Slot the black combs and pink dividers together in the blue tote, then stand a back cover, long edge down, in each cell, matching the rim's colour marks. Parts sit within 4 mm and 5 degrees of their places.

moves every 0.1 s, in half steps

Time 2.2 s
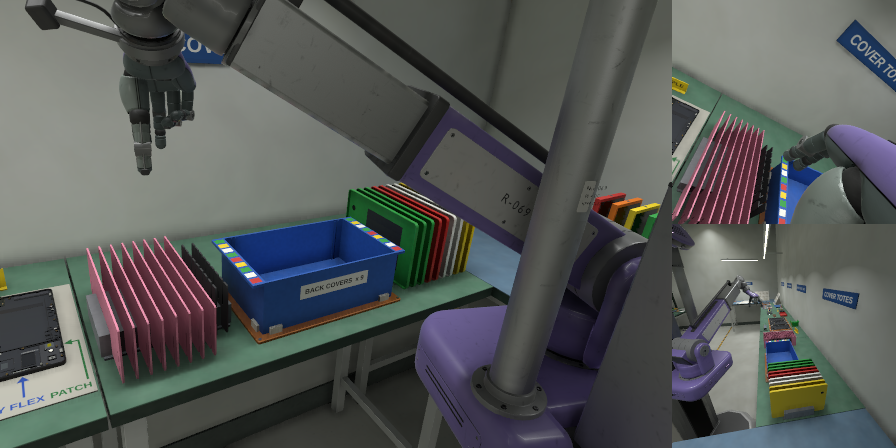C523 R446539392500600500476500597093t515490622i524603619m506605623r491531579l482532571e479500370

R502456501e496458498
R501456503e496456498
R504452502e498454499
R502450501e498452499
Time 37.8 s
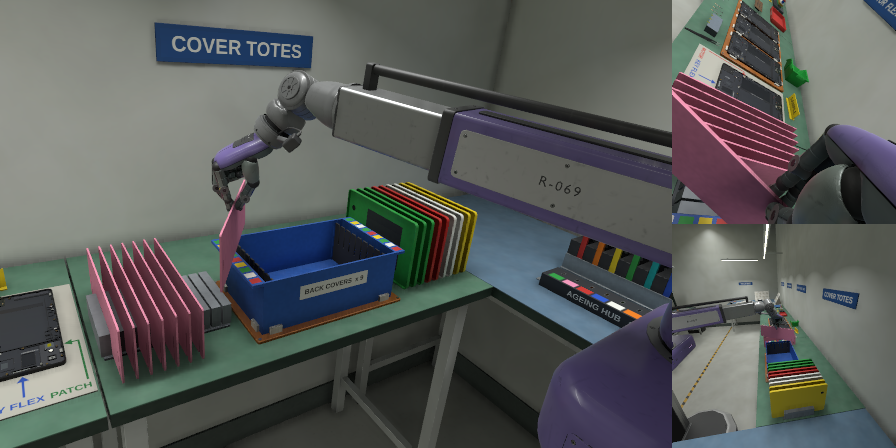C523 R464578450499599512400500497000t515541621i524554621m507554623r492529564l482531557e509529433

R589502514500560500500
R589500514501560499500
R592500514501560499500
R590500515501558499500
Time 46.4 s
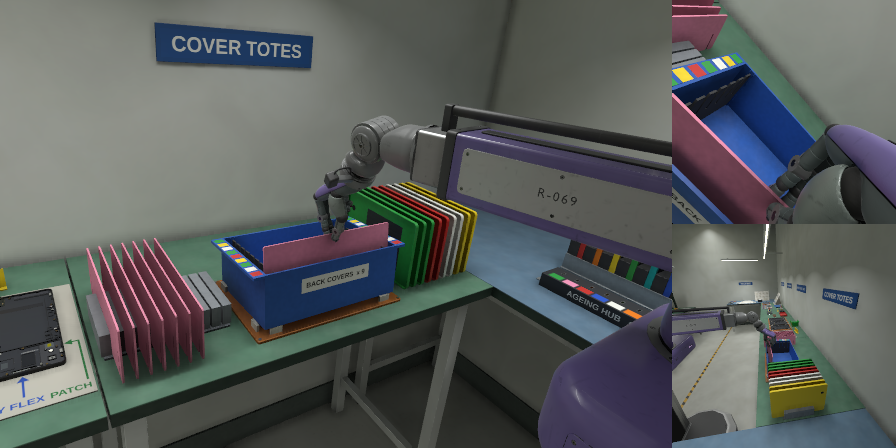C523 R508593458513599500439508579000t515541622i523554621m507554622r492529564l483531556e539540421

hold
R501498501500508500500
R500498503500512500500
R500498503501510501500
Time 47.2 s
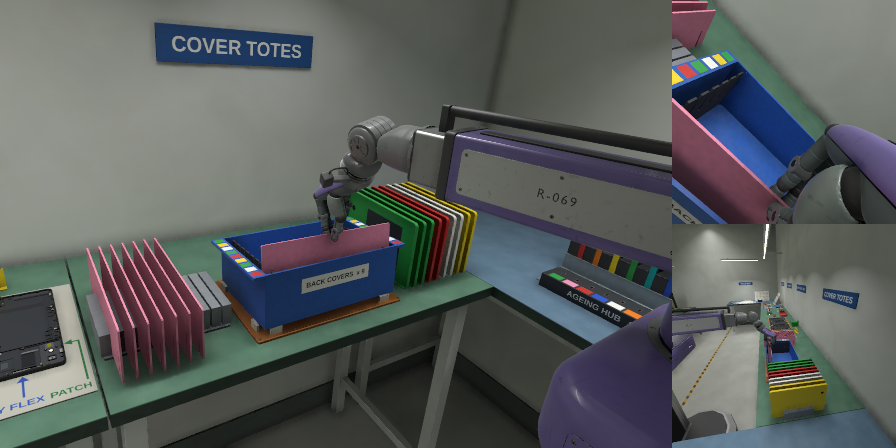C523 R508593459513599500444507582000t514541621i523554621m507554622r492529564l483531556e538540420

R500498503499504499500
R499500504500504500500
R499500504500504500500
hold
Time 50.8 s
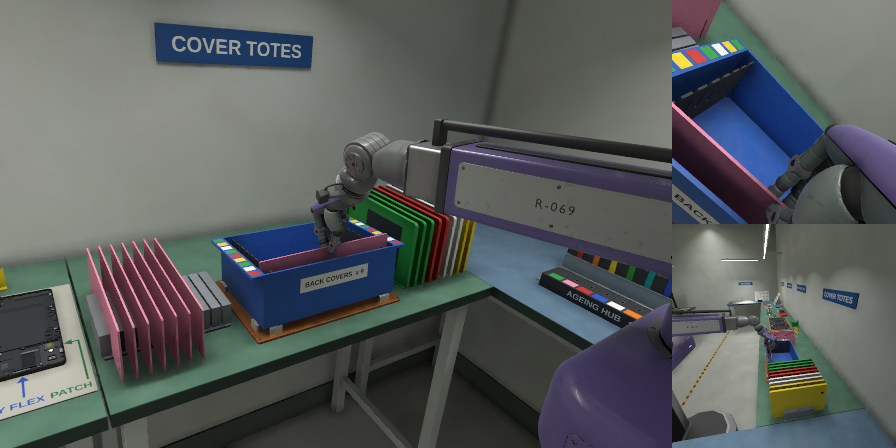C523 R507600459513599499444508583000t514540622i524553621m505553622r492529564l483531556e537546421

R500502506
R501506501503500503500
R504506499
R503504497506500503500t502516494m501494497
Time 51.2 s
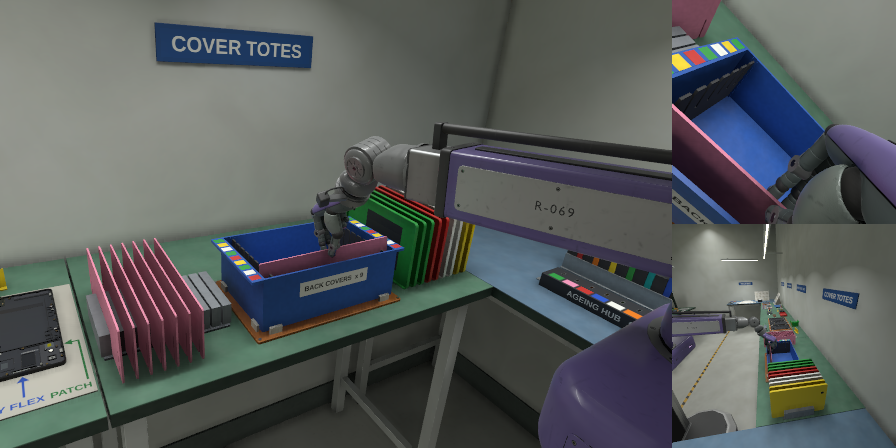C523 R507602459512599500444506583000t514539622i524553621m505552622r492529564l483531556e537547420

R504504496
R504504496506500503500t502517493
R504504496504500504500
R506506494504500504500
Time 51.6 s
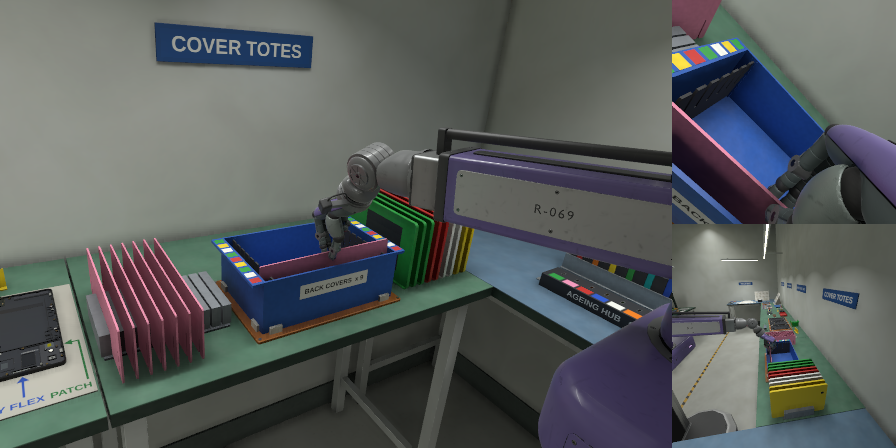C523 R507602458510599504444503583000t515540622i524553621m507553622r492529564l483531556e539549418

R506506494
hold
R501502499
hold
hold
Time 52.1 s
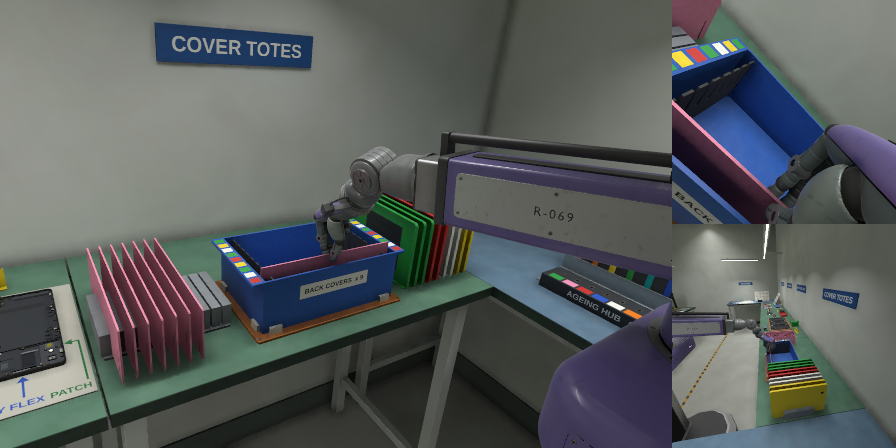C523 R508603458509599505444501583000t515540622i524553621m507553622r492529564l483531556e540550417

R501506499499500499500
R500510500497500497500
R500514500487500493500
R499514501479500487500
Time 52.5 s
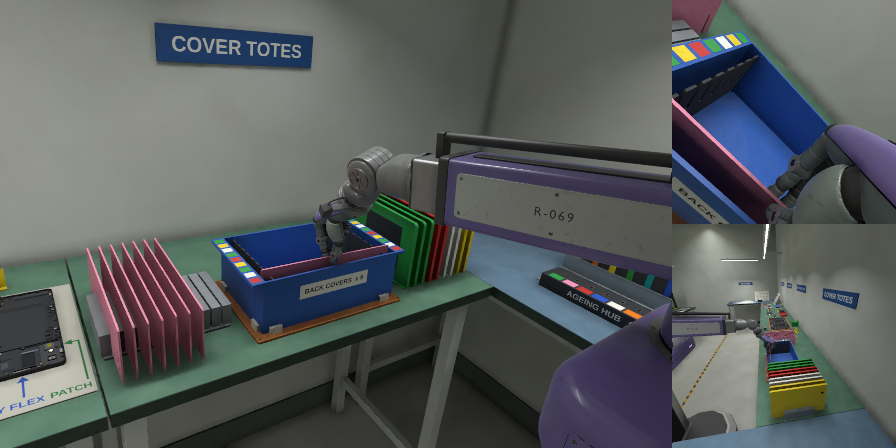C523 R508605457513599500444507583000t515540622i524553621m507553622r492529564l483531556e539550418

R497516503476500484500
R497516503478500486500
R499518501486500491500
R500524497t502512495i499496498m499495497r500500499
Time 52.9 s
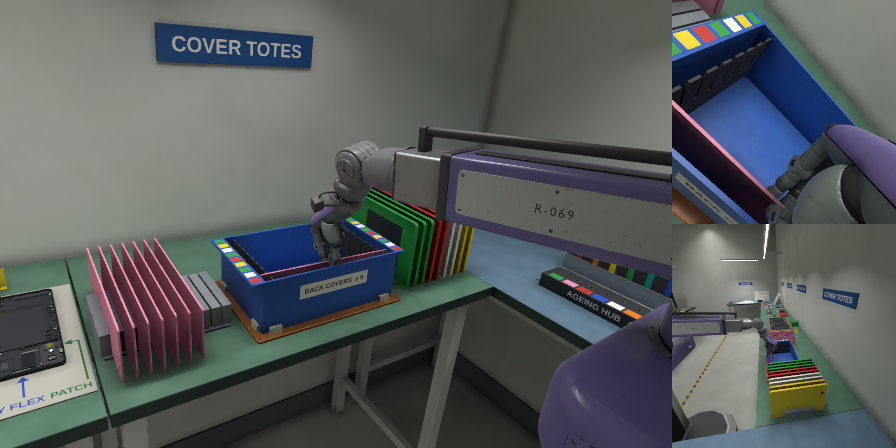C523 R508608458520597488445521581000t515540622i524553621m507553622r492529564l483531556e533550425

R500518497t501504498i500499499m500498499
R500508500t499500500i500501500m500501500r499500500l499500500
Rt500500499r499500500l499500500
R501502501t500500499m500502501r500500499l501500500
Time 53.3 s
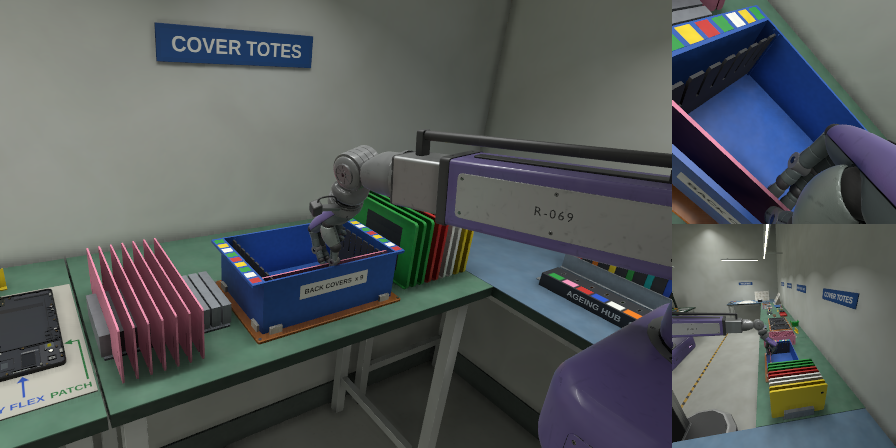C523 R507610458521597488445522581001t514537622i524554621m507554622r491528564l482531556e533552426

R501498501t500500499i500501501r501500500l501500500
Rt500498500i500503501m500504500
Rt500496500i500506501m500506500r500500503l500500502
Rt501496500l500500508
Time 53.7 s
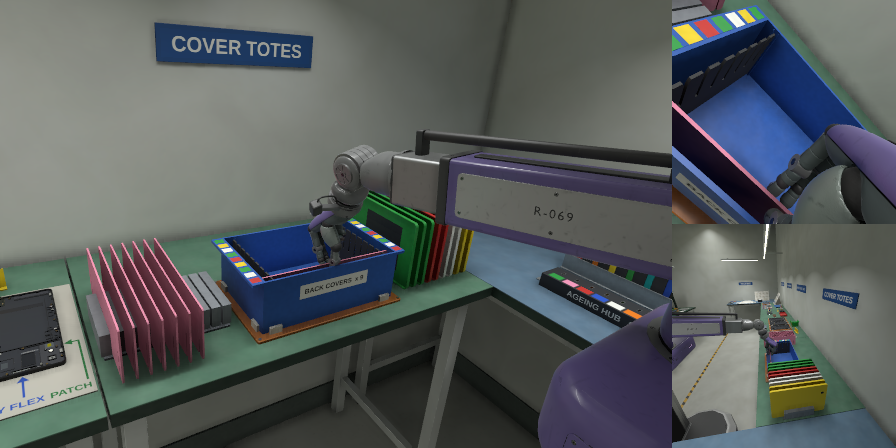C523 R507610458521597488445522581008t514535622i524559622m507559622r492528565l482531557e533551426

Rr499501509l501499508
R501490499i500502500m500502500r499501507l500501507
R501474499t501497501l500501504
R490458496500494500500t500500501i500499500m500500501r500502506l500502507
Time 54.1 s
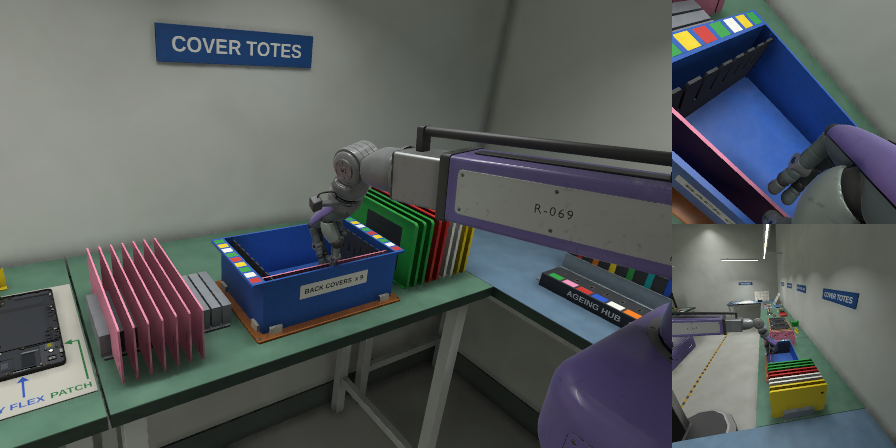C523 R507607458521597488445522581013t515533622i524561623m507561622r491530574l482531565e533550426

R472450491500482503500t500506499i500497500m499498500r500502504l500501505
R448458487501466507500t501512496i499494498m499495498r500500499l501500501
R427476482503452509500t500502500i500499500m500498500r500500501l500501502
R413490479503444509500t500501500i500499500m500499500
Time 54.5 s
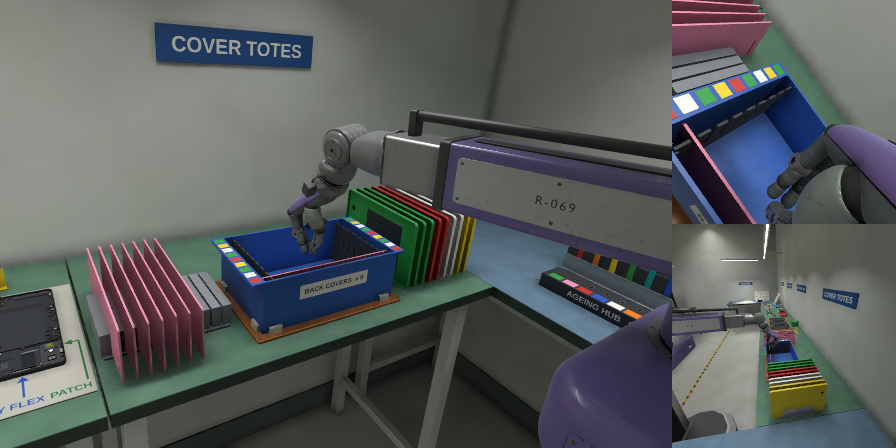C523 R495600455520598494426519564003t516540620i523557622m506558622r492531577l482532569e528544426

R408496478501442510500t500505498i500497499m500497499r500500498l501500499
R408498478501440510500t500498501i500501500m500500501r500501500l500500501
R410498479503440511500m500501501
R410498479503440511500l500501502
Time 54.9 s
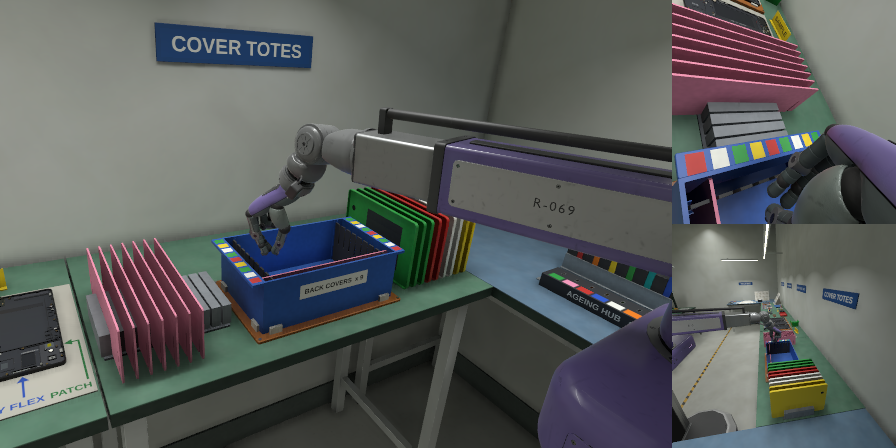C523 R476600451514599503405513529005t515538621i523558622m506558623r492532578l482532570e517545428

R407496479501440513500
R408498478501442510500
R410498479501442510500
R410498479503440511500
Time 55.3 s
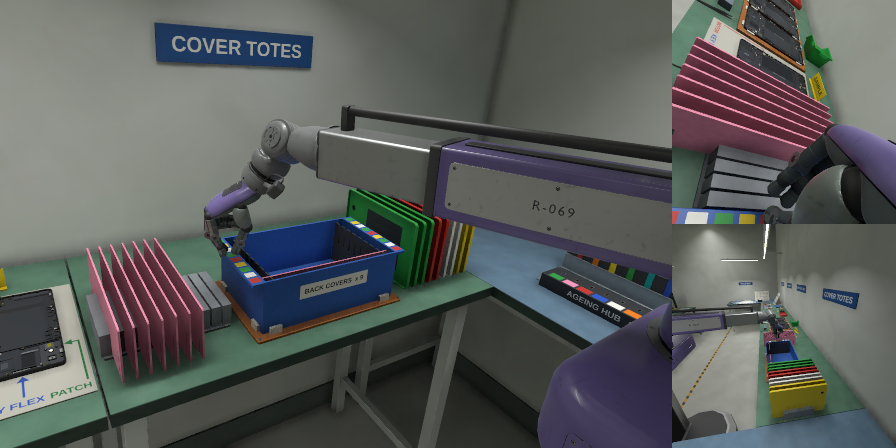C523 R457599447506599509401507489006t515537622i524559622m506558623r492532578l482532570e503546433

R408498480501440513500
R413502479501444510500
R418508482501448510500
R438518485500458508500
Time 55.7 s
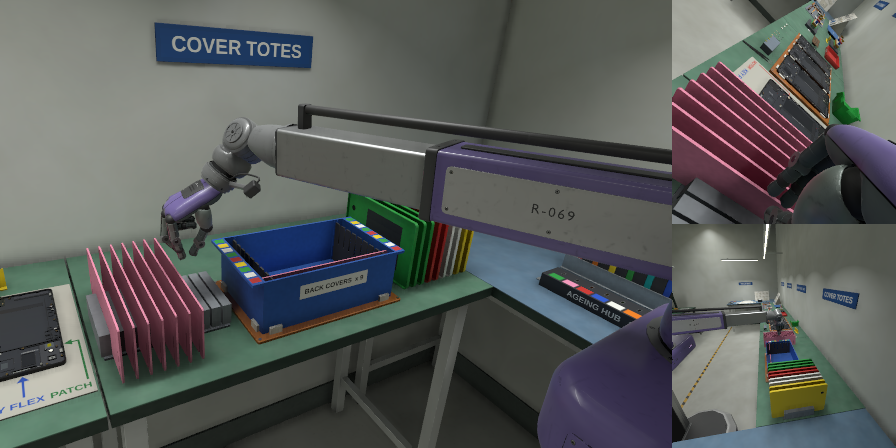C523 R439601443496599511412501453006t515537622i524559622m506558623r492532578l482532570e487548439

R463528491500474506500
R487526496
R499512499
R503502500500500500500
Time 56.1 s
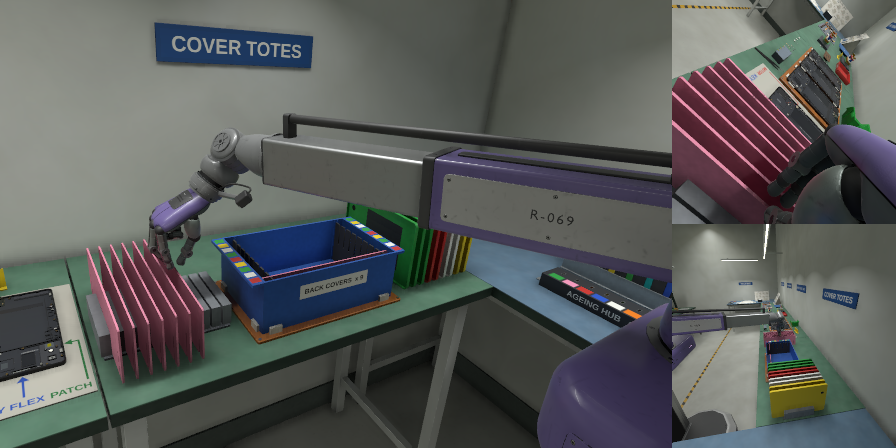C523 R436605442494599510416500446006t515537622i524559622m506558623r492532578l482532570e481552440

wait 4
R504496499
hold
hold
R503496500
hold
hold
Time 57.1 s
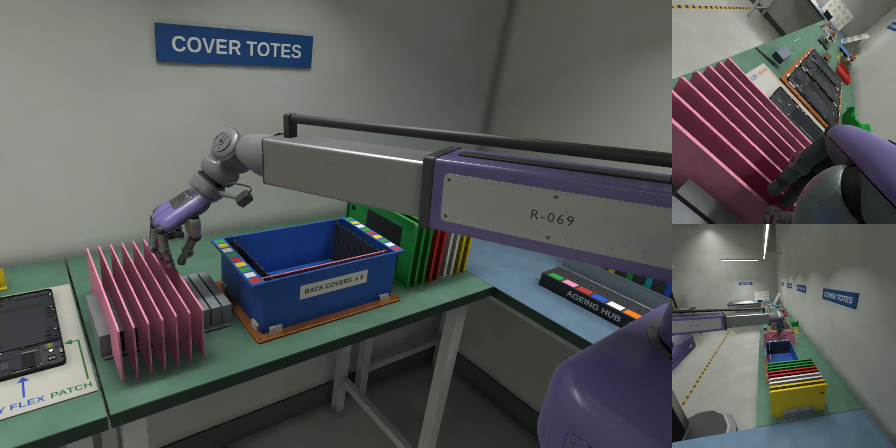C523 R436605442494599510416500446006t515537622i524559622m506558623r492532578l482532570e481552441

R500508500
R499518501t500502500i500504501m500498500
R499524501t500505500i500501500m500495500
R501520501m500495500
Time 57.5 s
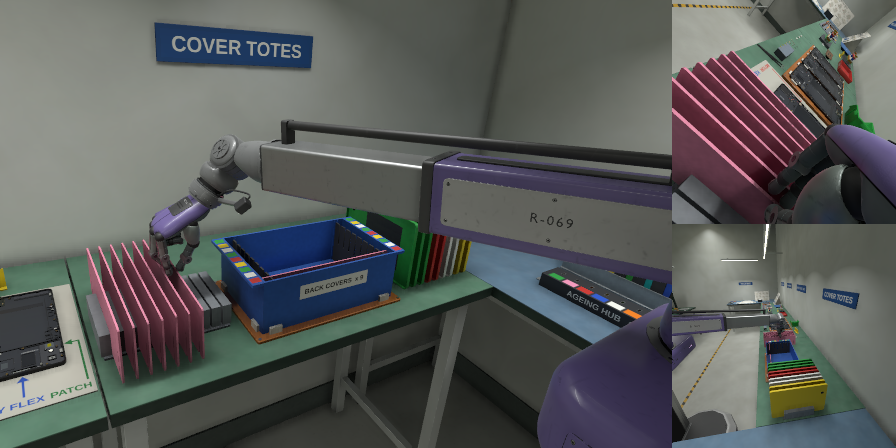C523 R436609443494599510416500446003t515540622i524560622m506556623r492532578l482532570e481555441

R503510500t500504500i500498500m500495500
Rt500499500i500500501m500500499
R503500500
Ri500498500
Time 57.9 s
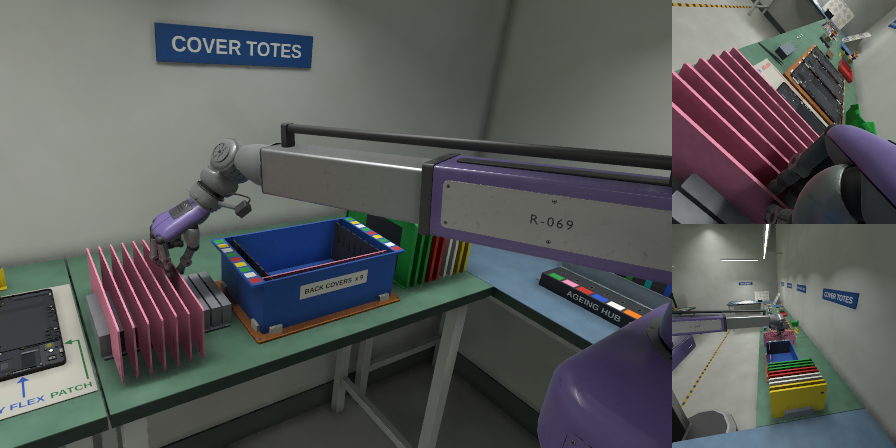C523 R436610443494599510416500446004t515539622i524560622m506555623r492532578l482532570e481556441

Ri500496499
Ri500496499
Ri500496499
hold
Ri500497499
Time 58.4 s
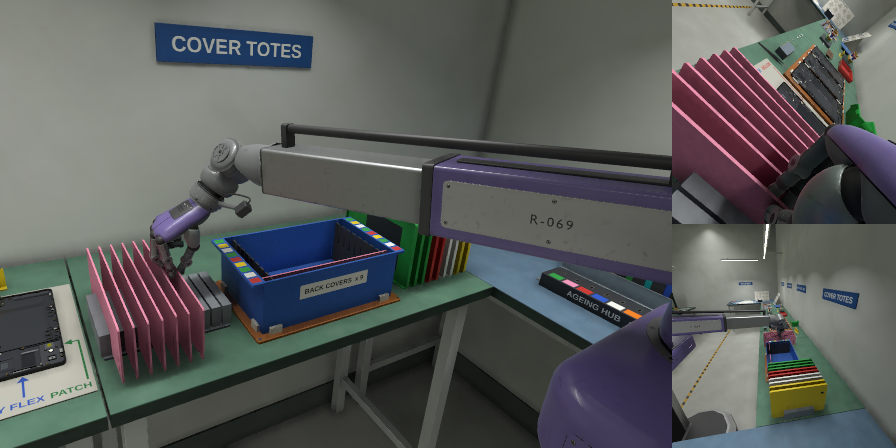C523 R436610443494599510416500446001t515538622i524554621m506555622r492532578l482532570e481557441

Rt500504499i499500500r500499500
Rt501510496i499498499m500497498r500499497l501500499
Rt502516493i499495498m499494497r500499496l501499496
R503490500t502516493i499492497m499492496r500499496l502499496
R503474500t502514494r500499496l502499496
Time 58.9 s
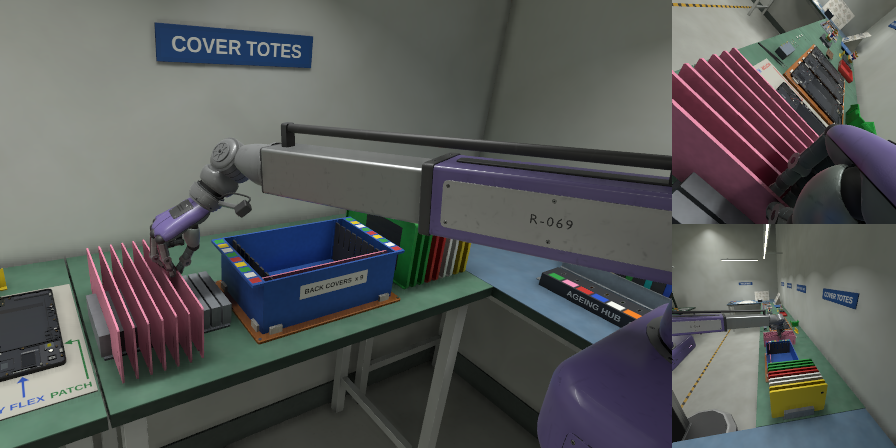C523 R436609443494599510416500446000t515541621i524554621m506555622r492531575l483531566e481556441

R503450500i498493498r500499496l502500496
R501424499r500499496l501499496
R503406497m500493497r500499496l501499496
R501396499r500499496l500499496
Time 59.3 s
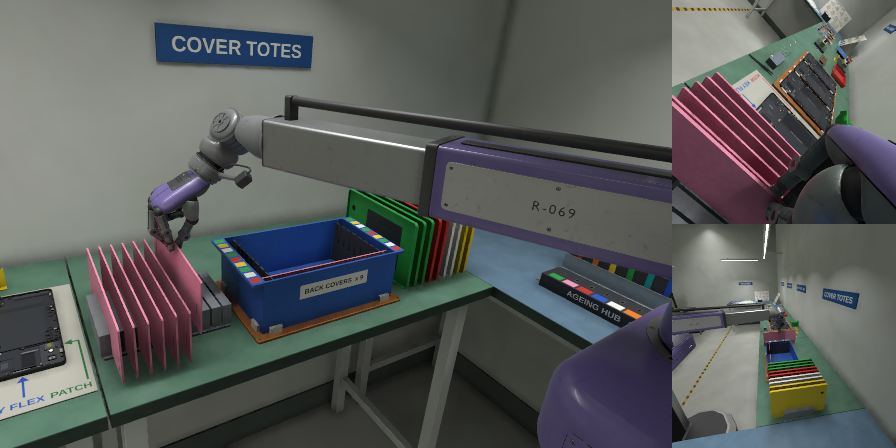C523 R436594443494599511416500446000t515541621i523554621m506554622r492529571l484530561e481545441

R508398506499504501500r500499496
R518404516500514500500r500499496l500500498
R536428529500528500500r500499496l500501498
R553462543500544500500
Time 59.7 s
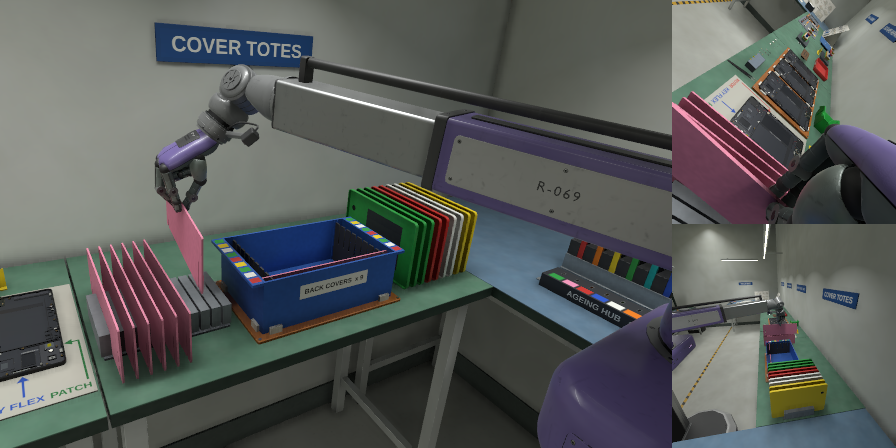C523 R440577447495599511409500458000t515541621i523554621m506554622r492528566l483531558e485529441

R566488556500554500500
R570500560500558500500t501514494r500500497
R568502559500560500500
R568502562500560500500
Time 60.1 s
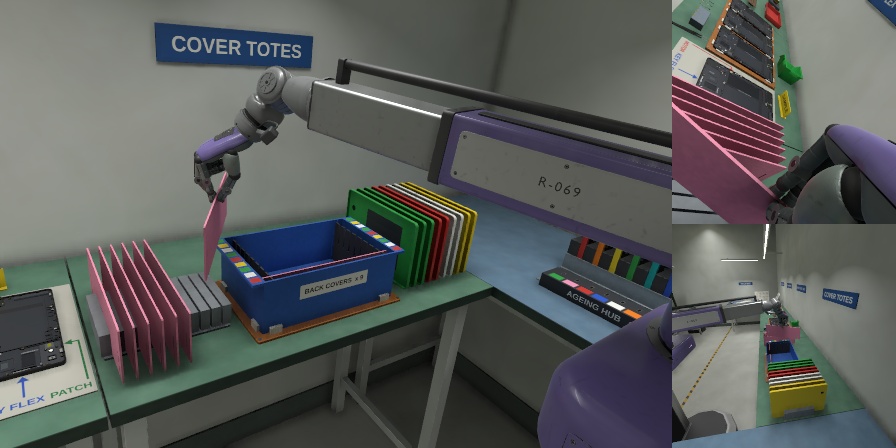C523 R454577459500599511400500497000t515541621i523554621m506554622r492528564l483531557e499528441

R567502560501560499500
R568500562503560500500
R570500560503560500500
R570502560501558499500
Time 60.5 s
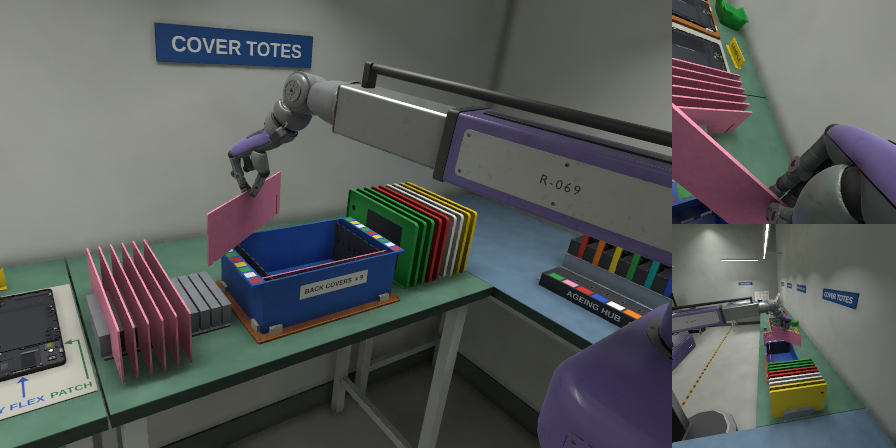C523 R467578471504599511407500538000t515541621i523554621m506554622r492528564l483531557e510529441

R570502560501560499500
R568502562501560499500
R567502560501558499500
R563502556500554500500
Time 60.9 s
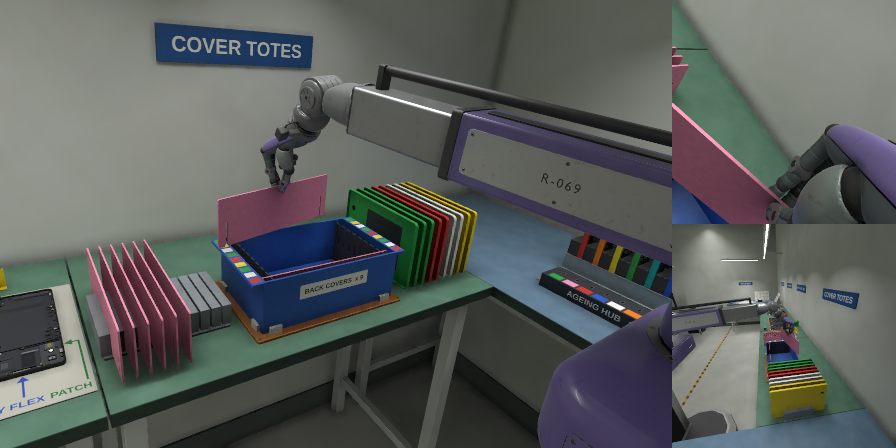C523 R480578483508599508430500571000t515541621i523554621m506554622r492528564l483531557e516530444

R552502545501544499500
R539500532501532499500
R524500519501520499500
R511498509
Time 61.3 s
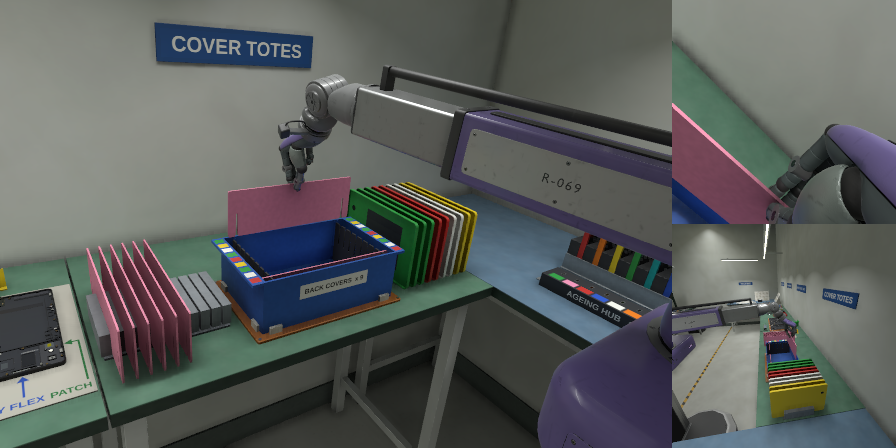C523 R487579489510599506446500584000t515541621i523554621m506554622r492528564l483531557e518530446

hold
hold
hold
R503508500
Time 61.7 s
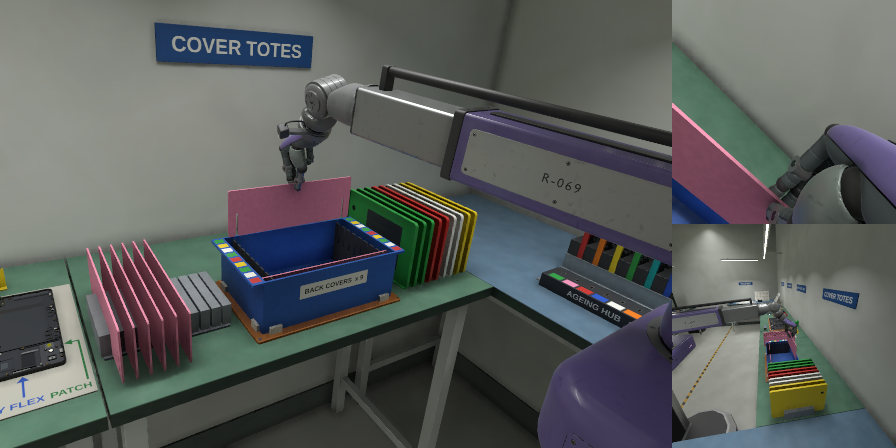C523 R487579489510599507446500584000t515541621i523554621m506554622r492528564l483531557e518530446

R504516501
R504522501497502500500
R503522500
R501528499
